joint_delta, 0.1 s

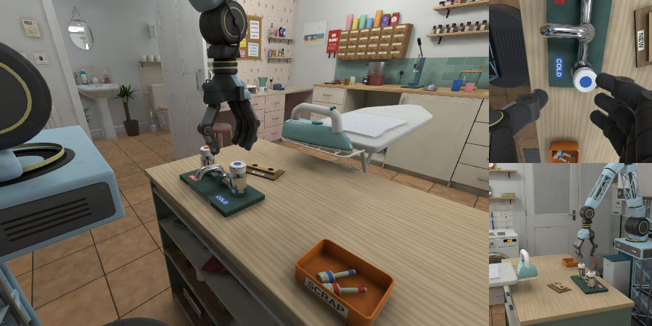R joints -9 11 -7 138 3 30 2, 475 19 190, 1 0 -100, 100 -4 1, 65, tips 0 -44 176, 30 42 178, 0 45 178, -30 42 178. Torso joints 476. Camera 129 -455 386, 59 70 -40, 76 -65 -1

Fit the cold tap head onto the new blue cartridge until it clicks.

R493428496523482551517521t500488500i500512500m500511500r500512500
